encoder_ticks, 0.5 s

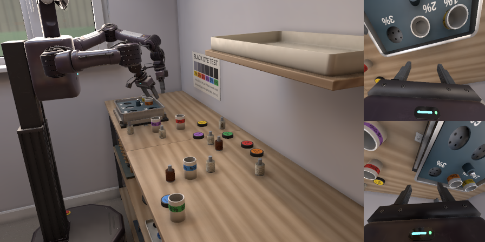R joints 94 16 -95 102 -68 -20 142, 503 64 153, 40 25 -88, -51 86 0, 68. L joints 108 30 -117 78 -72 16 123, 592 197 146, 8 -2 -100, 26 97 1, 68. Torso joints 732. Base. Camera 246 -1588 587, 23 91 -33, 96 -26 -6
3116,2235,970,3204,1269,1822,3659,68,3280,2390,714,2938,1234,2229,3450,68,732,0,0,2048

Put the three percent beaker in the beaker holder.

3128,2490,967,3345,1278,1862,3572,68,3235,2245,779,2920,1283,2157,3540,68,732,0,0,2048
